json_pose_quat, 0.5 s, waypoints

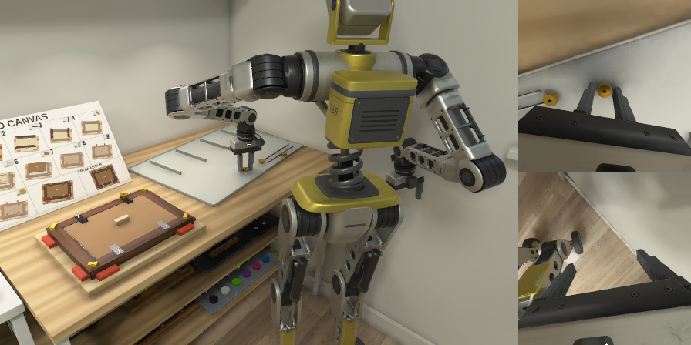R 112 -308 -15, -1 -20 -98, 11 -97 20, 110. L 374 214 21, 0 -1 -100, -25 97 0, 31. Base. Camera -826 439 637, 86 -20 -46, -21 -98 4
{"right": {"position": [0.112, -0.308, -0.015], "rotation": [0.100, 0.993, 0.053, -0.013], "gripper": 0.110}, "left": {"position": [0.374, 0.214, 0.021], "rotation": [0.001, 0.128, -0.992, 0.003], "gripper": 0.031}, "base": [0.000, 0.000, 0.000]}

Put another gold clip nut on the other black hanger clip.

{"left": {"position": [0.374, 0.214, 0.037], "gripper": 0.000}}
